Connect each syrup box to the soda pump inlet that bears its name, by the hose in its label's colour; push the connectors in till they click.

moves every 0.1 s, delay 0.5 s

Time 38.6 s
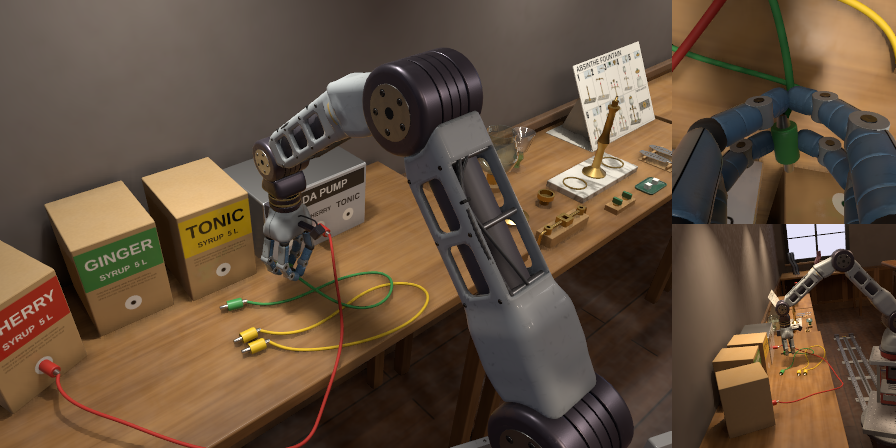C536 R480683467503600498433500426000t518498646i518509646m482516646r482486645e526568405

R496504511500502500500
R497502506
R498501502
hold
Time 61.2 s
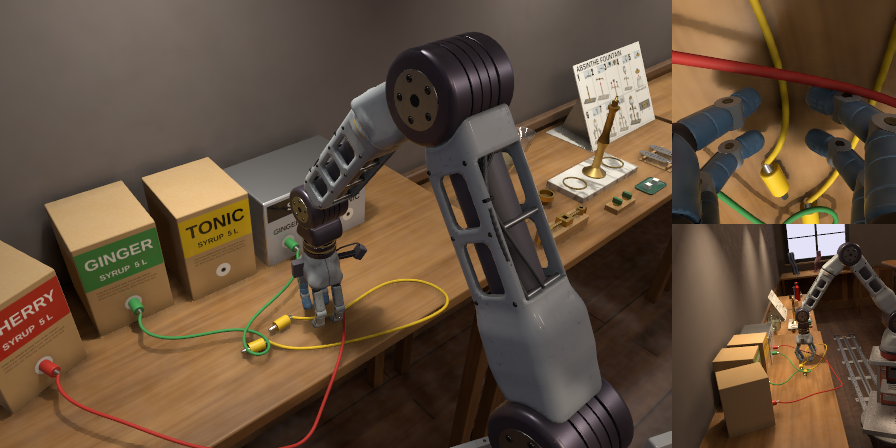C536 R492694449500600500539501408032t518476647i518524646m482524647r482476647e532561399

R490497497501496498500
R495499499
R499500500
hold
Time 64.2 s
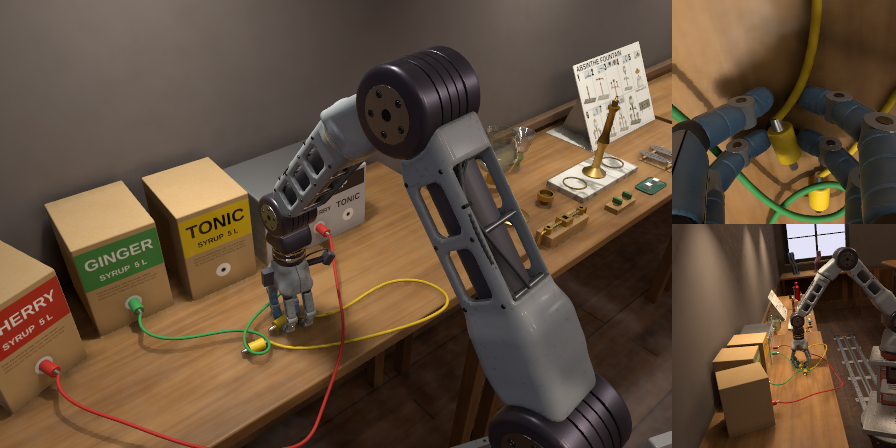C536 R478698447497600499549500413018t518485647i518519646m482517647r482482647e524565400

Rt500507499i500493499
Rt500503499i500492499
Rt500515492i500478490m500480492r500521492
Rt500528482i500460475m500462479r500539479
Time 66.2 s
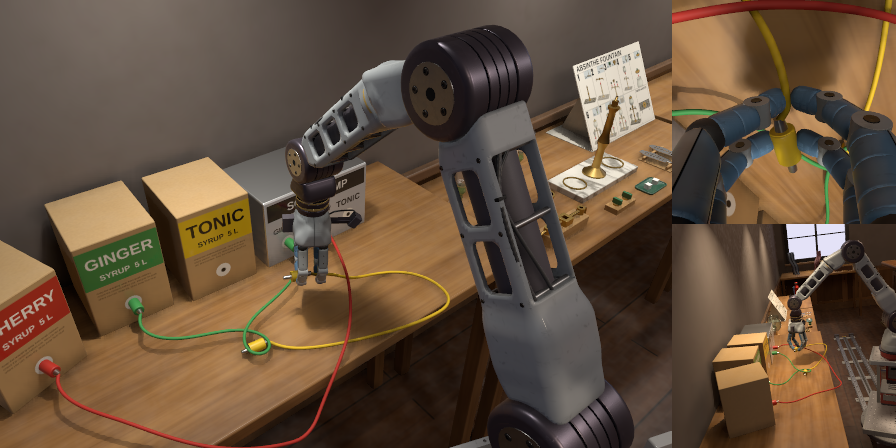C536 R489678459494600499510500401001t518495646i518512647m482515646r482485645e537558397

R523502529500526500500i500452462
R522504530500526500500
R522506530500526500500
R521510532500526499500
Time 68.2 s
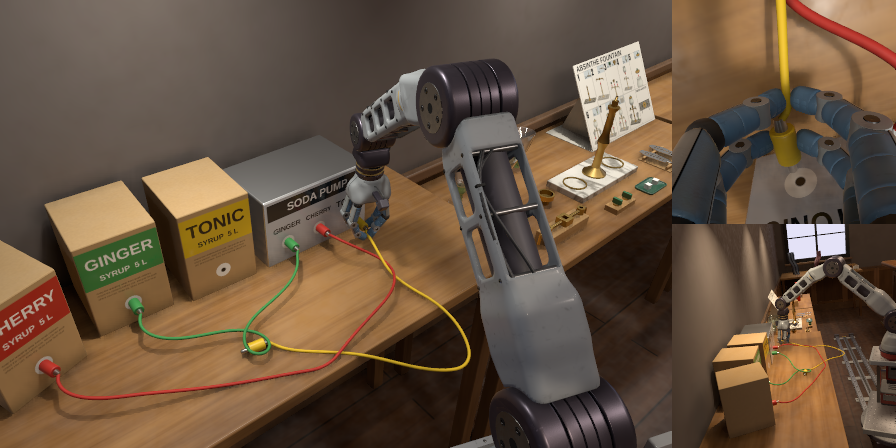C536 R517689508497600506407500464001t517495646i518512647m482515646r482485645e544577426

R500500504500493500500
R499500504
R497501504
R496501504
R497500505
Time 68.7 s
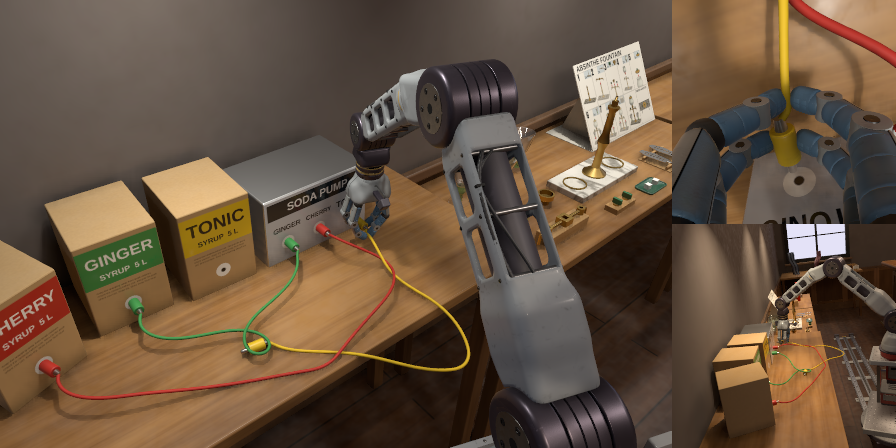C536 R517689508497600505408500460001t517495646i518512647m482515646r482485645e544578427

R497499505
R497500504
R496500504
R496499504
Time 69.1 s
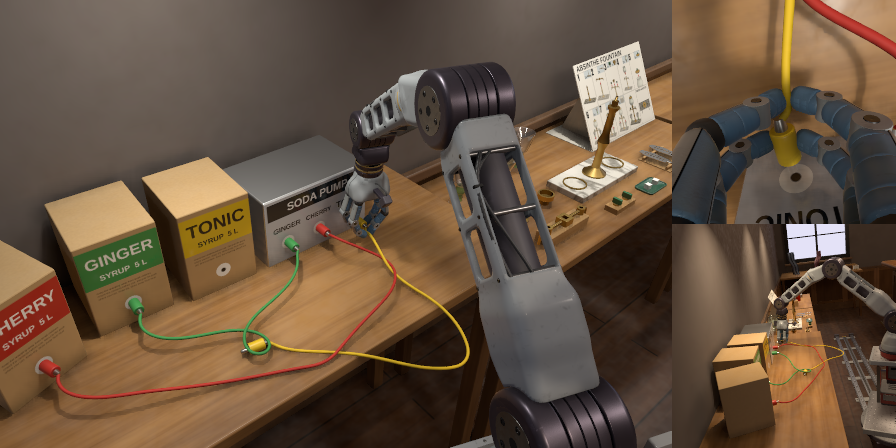C536 R516689510497600505411500454001t517495646i518512647m482515646r482485645e543579428

R497498504
R497498505
R496498506
R496498506
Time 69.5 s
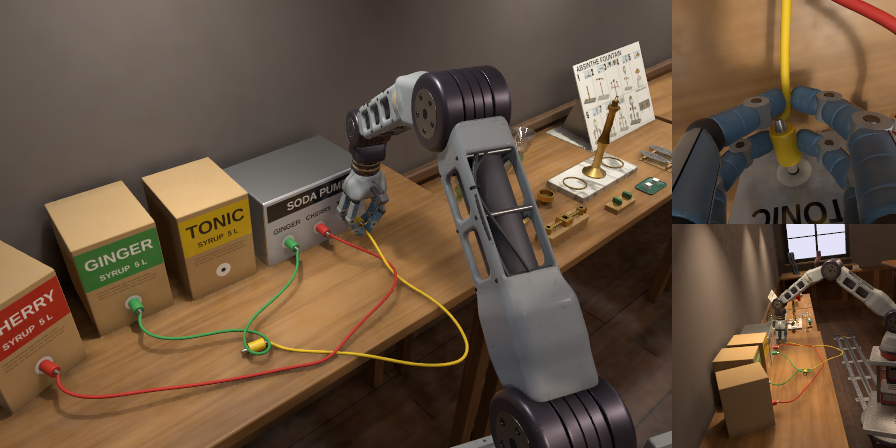C536 R515689512497600505411500454001t517495646i518512647m482515646r482485645e543581429

R496498506
R495498507
R494498507
R495499507
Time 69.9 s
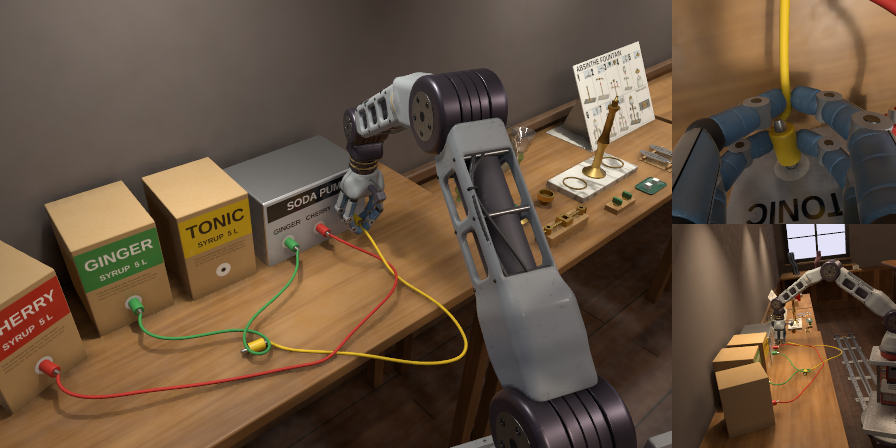C536 R514689513497600505411500454000t517495646i518512647m482515646r482485645e542582430

hold
R496498506
hold
hold
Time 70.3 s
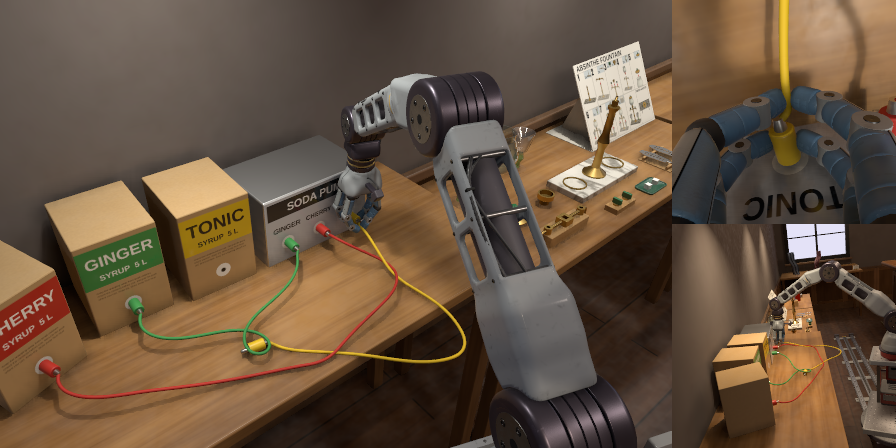C536 R513688515498600504411500454000t517496646i518512647m482515646r482485645e541584431

R499499502t501530479i500456468m500457471r500541473
R501498500t501512491i500475486m500475487r500524488
R501498499t501489499i500501498m500499498r500501499
R502496498t501482500i500512500m500509500r500491501
R504489494500499500500t501480501i500515501m500510500r500491501
R505481487500498500500t501489501i500513501m500510501r500492501
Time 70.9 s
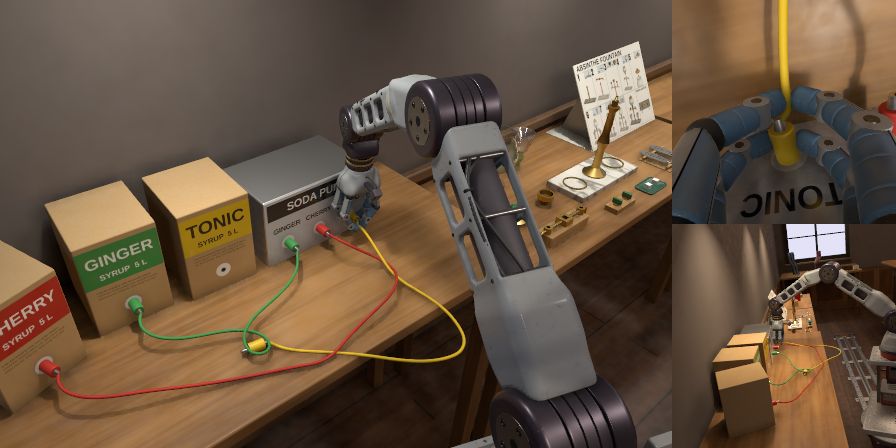C536 R512689515498600504411500455000t517496646i518512647m482515646r482485645e541584432

R501477474500494500500i500505500m500503500r500497500
R496478461500490500500t500501500i500501500
R489483450500486500500i500498500m500499500r500501500
R483489444500482499500
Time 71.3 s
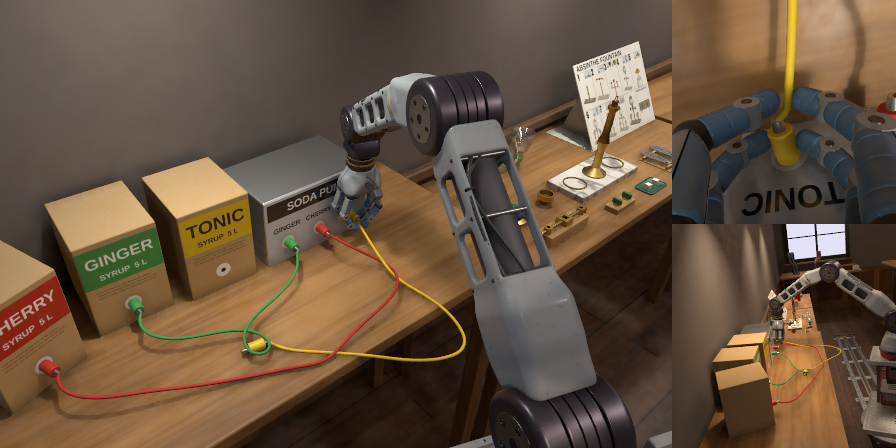C536 R512688515497600505411500454013t518486645i518515646m482517646r482481646e541583431

R478494442500481499500
R475496443500481500500
R473498444500481500500
R472499444499481500500
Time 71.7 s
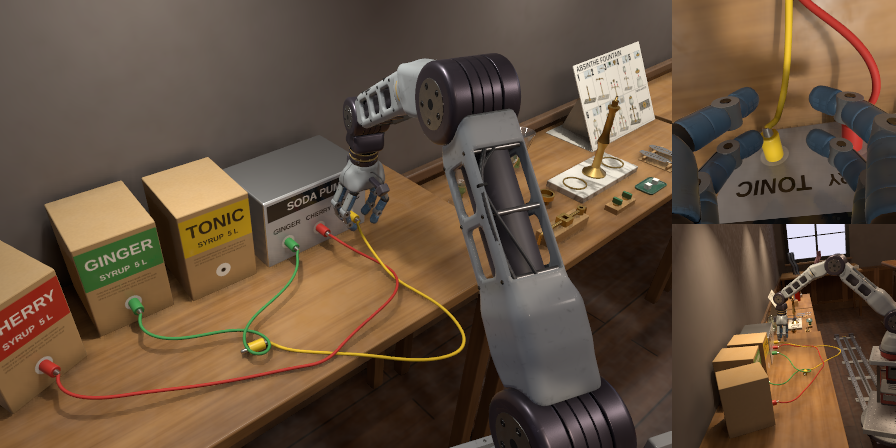C536 R513679504497600505415500447035t519475646i518526647m482525646r482475646e543573421

R471500444499481500500
R471500444499482500500
R471501444500482500500
R471502446500483500500
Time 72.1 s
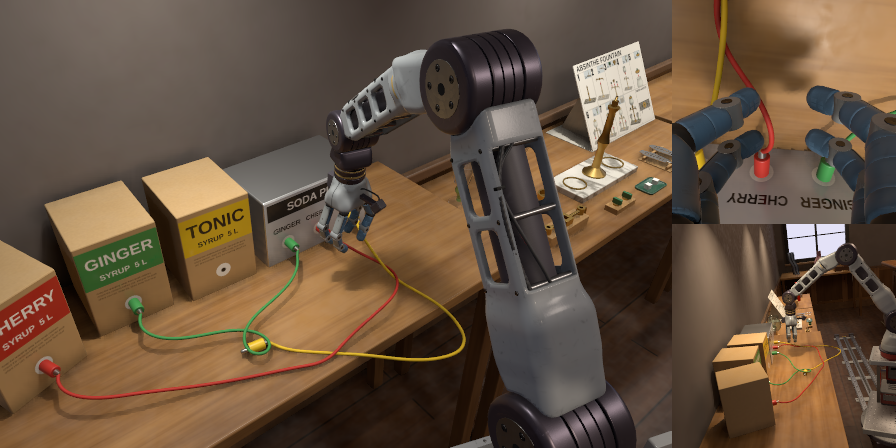C536 R504676480496600505433501426033t518476646i518524647m482525646r482476647e542561405

R473502452499485500500
R477502460499488500500
R484501470499491500500
R490501480499494500500
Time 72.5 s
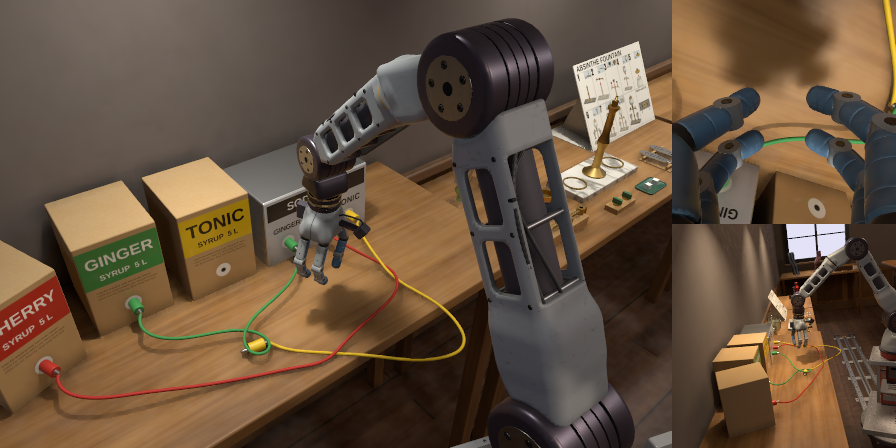C536 R492675455495600504456501410033t518476646i518524647m482525646r482476647e539555392

R495500491
R498500497
hold
hold
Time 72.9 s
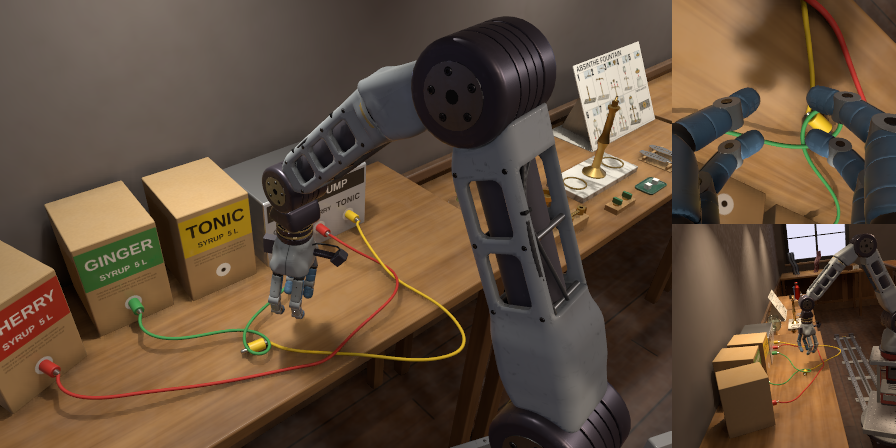C536 R481676435495600503477502403033t518476646i518524647m482525646r482476647e536553382

R499510501499500497500t500503500i500497500m500497500r500504500
R498521501498499494500t500504500i500495500m500495500r500505500
R498531501497499491500t500504500i500495500r500505500
R499534501498499491500t500504500i500495500m500495500r500505500
R498532502499499494500i500495499m500495499r500505499
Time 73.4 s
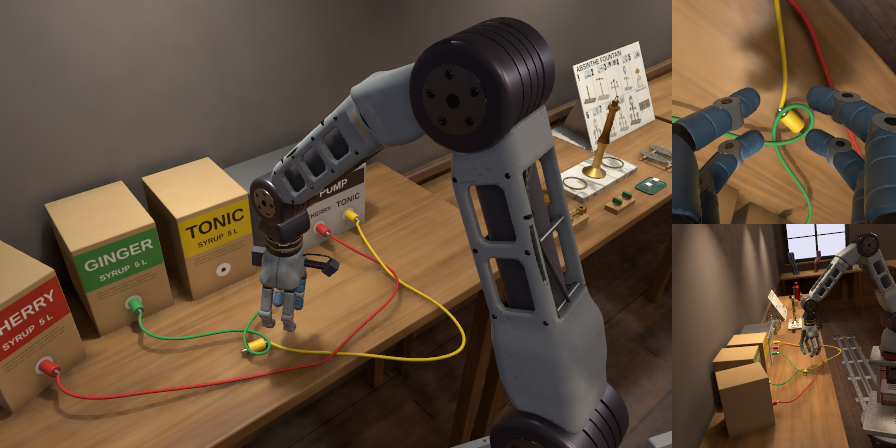C536 R478676429495600502482501402033t518476646i518524647m482525646r482476647e536552380

R500525501t500514495i500479492m500479492r500521492
R500517500t500501500i500499500m500499500r500501500
R500512499t500507498i500490497m500490497r500510497
R500508500t500494503i500510504m500509504r500490504
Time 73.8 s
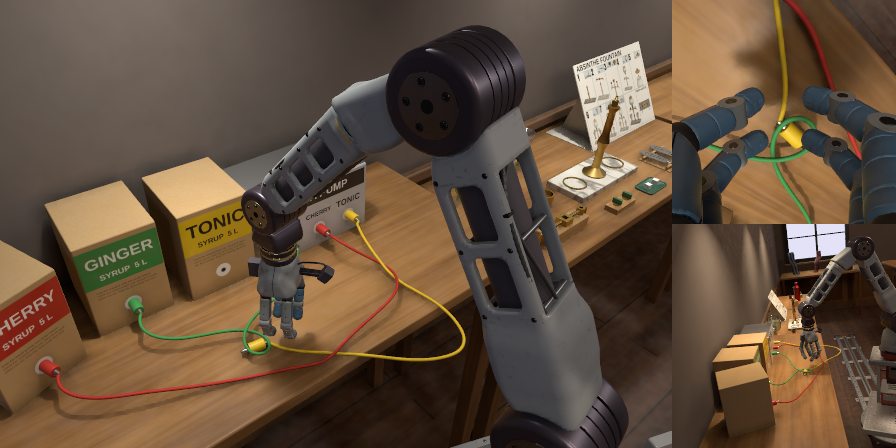C536 R478684429503600499483500401025t518479646i518520647m482521646r482480647e529556385

R500506500
R500503500r500490503
Rm500504501r500496501
Ri500501500m500504501r500496501
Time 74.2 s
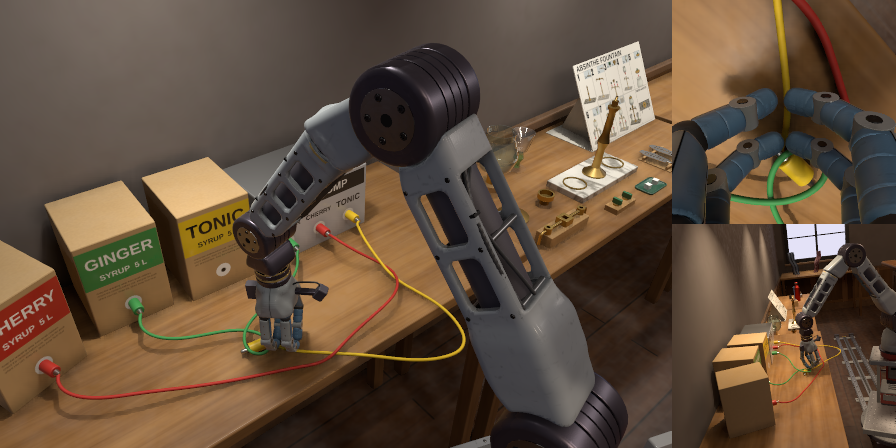C536 R478695430508600498484500401003t518489644i518507643m482508643r482493643e521562390

hold
Rt500502500i500498500m500500501r500499501
Rt500506500i500495500m500497501r500503501
Rm500496501r500504501
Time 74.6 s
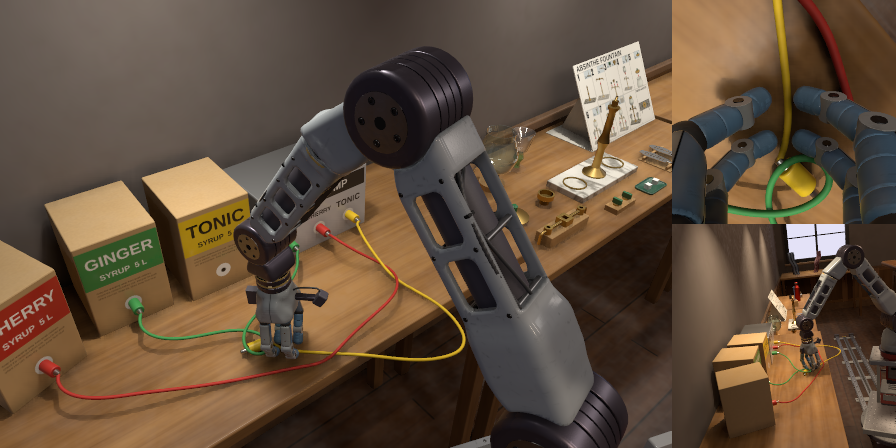C536 R477698430508600499484500401017t518483647i518516647m482514646r482486646e520563391

Rt500506500i500495500m500495500r500505500
Rt500506500i500495500m500494500r500506500
Rt500505500i500495500m500494500r500506500
Rt500506500i500495500m500495500r500505500
Rt500506500i500495500m500493500r500506500
Rt500506500i500494500m500493499r500507499
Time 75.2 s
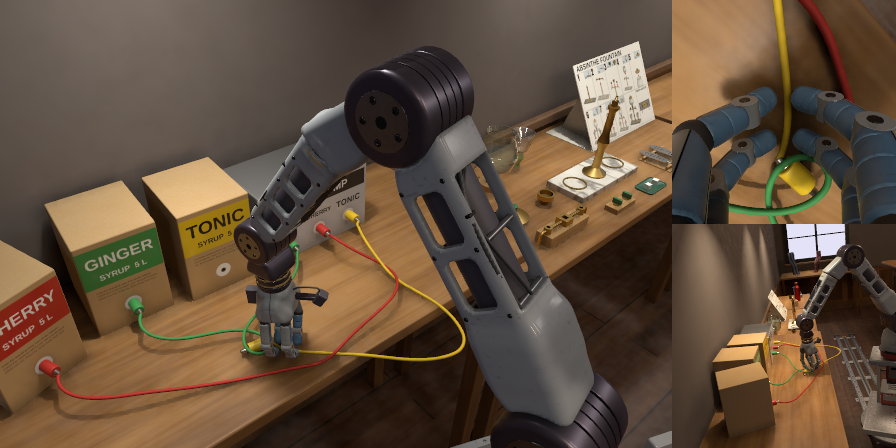C536 R477697430507600499484500401008t518488647i518513647m482514647r482487647e520563391

Rt500505499i500493499m500492499r500508499
Ri500492498m500490498r500509498
Rt500516491i500478488m500476488r500523488
Rt500528481i500461472m500459472r500540472
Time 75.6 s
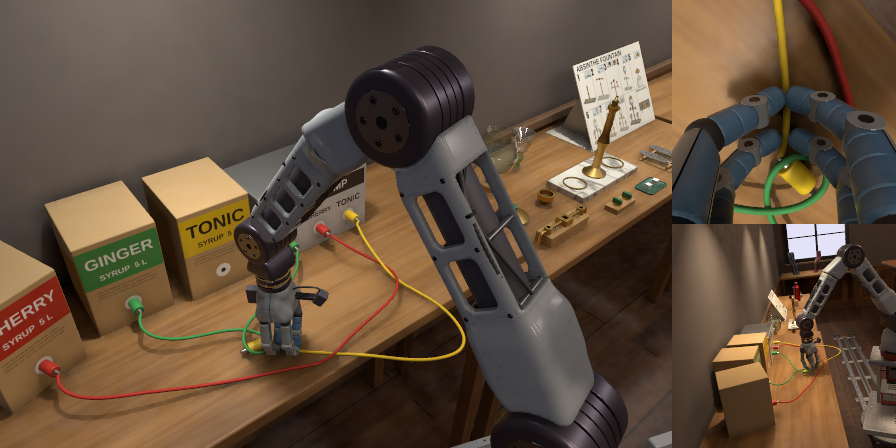C536 R477697430507600499484500401000t518495647i518508647m482511648r482490648e520563391

Rt500537472i500451456m500449456r500550456
R501503501t500536472
R502499501
R504494502500501500500t500535473r500548458
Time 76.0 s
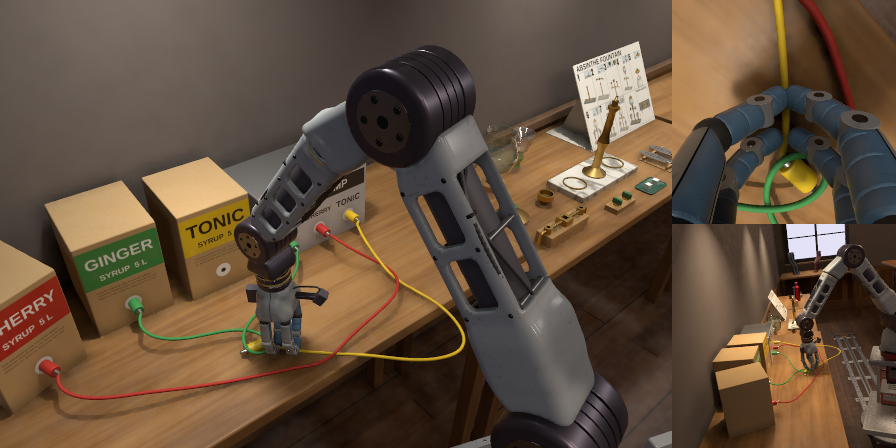C536 R477697430507600499484500401000t518497648i518507649m482510649r482491649e521563391

R507489505500503500500
R510485508500505500500
R513483511500508500500
R515484514500510499500
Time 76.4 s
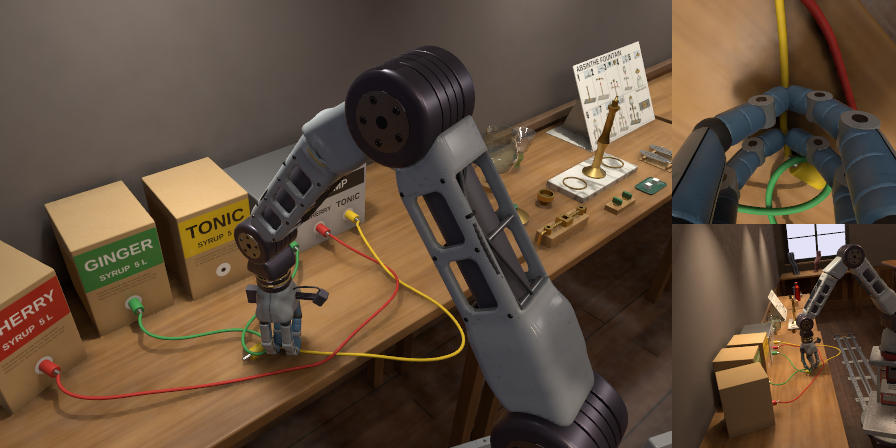C536 R477697430507600498484500401000t518498647i518507648m482508648r482493648e520563391

R516485516500512499500
R516487517500512499500m500451458
R515489515500511500500
R512492512500509500500
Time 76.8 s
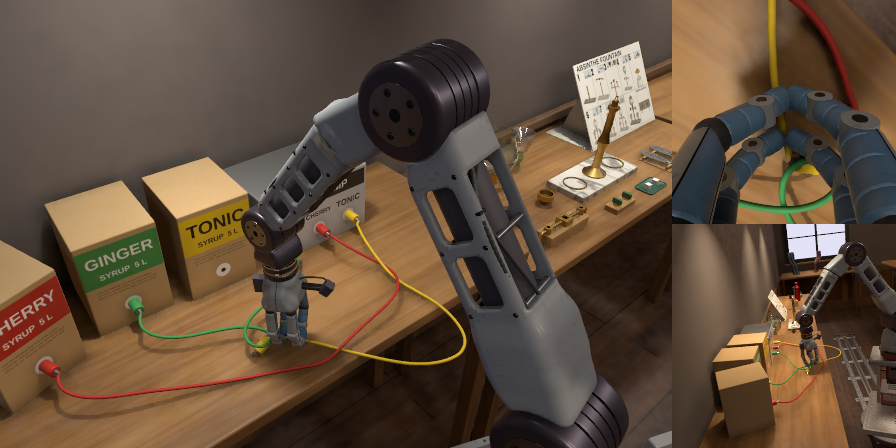C536 R481692432507600498478500402000t518499647i518507648m482508648r482493648e524561390

R509494509500507499500
R505497506500504499500
hold
hold
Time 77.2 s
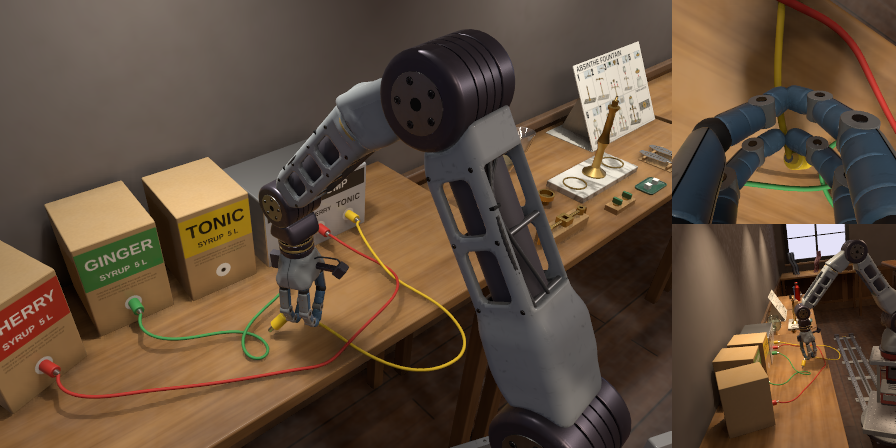C536 R488686439507600497462500407000t518499647i518507648m482508648r482493648e530558391

hold
hold
hold
hold
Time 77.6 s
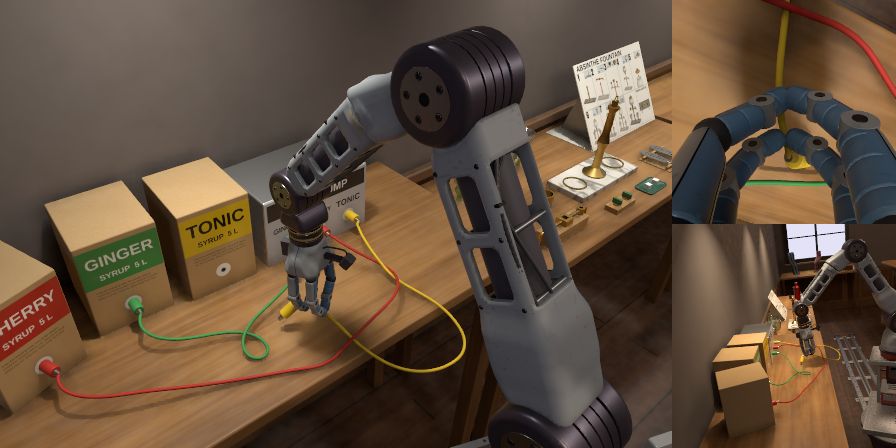C536 R491684442507600496454500411000t518499647i518507648m482508648r482493648e532558392

hold
R500506500
R501513500
R502519500
R502522501501500501500
R502521501
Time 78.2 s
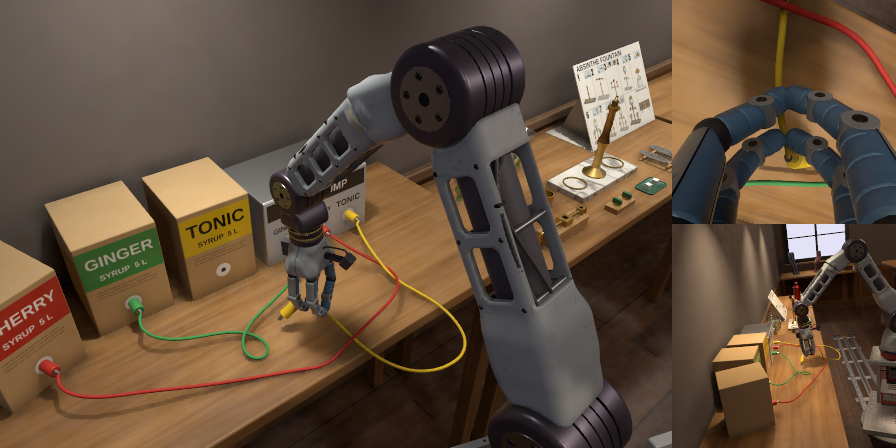C536 R491684442508600496454500411000t518499647i518507648m482508648r482493648e532558392

R503516501
R503511500500500501500
R502508500
hold
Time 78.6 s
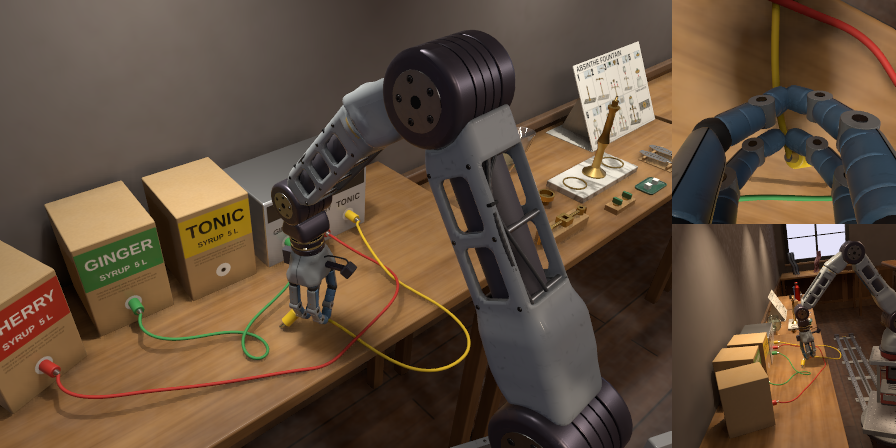C536 R491690442508600496454500411000t518499647i518507648m482508648r482493648e531559394

hold
hold
hold
hold
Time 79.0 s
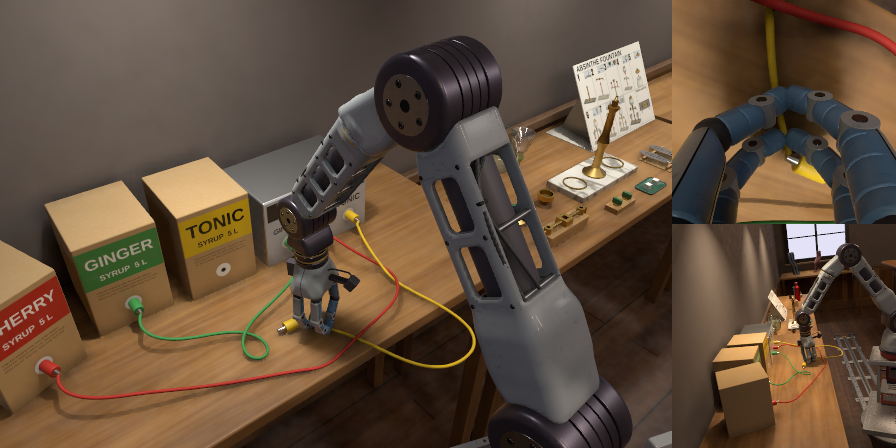C536 R493697442506600496454500411000t518499647i518507648m482508648r482493648e529562398

hold
Rt500530477i500455462m500455463r500544463
Rt500511490i500475482m500476483r500524483
Rt500487499i500505497m500505497r500495497
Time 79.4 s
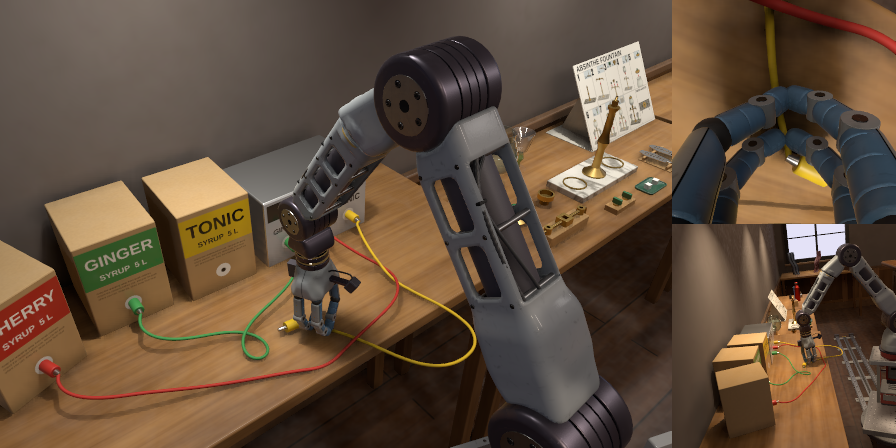C536 R493697442506600497454500411000t518499647i518507648m482508648r482493648e529562398

Rt500479500i500517499m500516499r500483499
Rt500478501m500517500r500482500
Rt500481502m500515501r500483501
Rt500488500m500505500r500490499
Rt500493500r500494499
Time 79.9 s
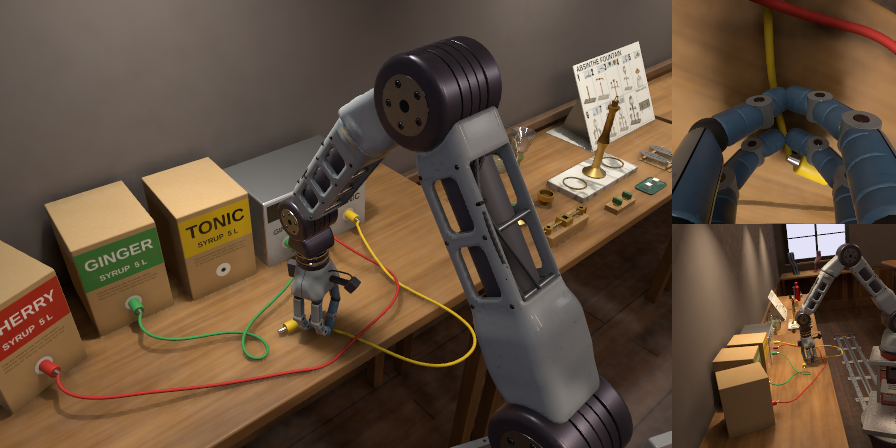C536 R493697442506600497454500411000t518496646i518506647m482509647r482492647e529562398

Rt500506499i500489497m500489497r500511497
R500499500t500522494i500472488m500472489r500531490
R498494500500499500500t500533486i500459476m500459477r500546478
R495487501501497500500t500529486i500464477m500464478r500540478
